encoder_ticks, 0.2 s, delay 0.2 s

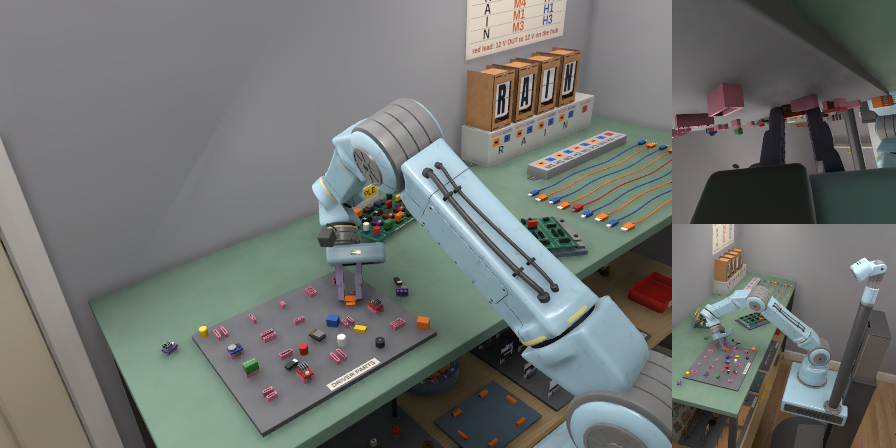R joints -12 49 -24 85 -3 114 -24, 541 52 24, -56 40 -73, -59 -81 1, 20. Torso joints 436. Base. Camera -110 469 577, 75 -47 -47, -57 -82 -8
1912,2601,1775,3017,2008,3342,1770,20,436,0,0,2048

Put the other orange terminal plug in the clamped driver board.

1913,2581,1774,3019,1997,3354,1775,0,436,0,0,2048
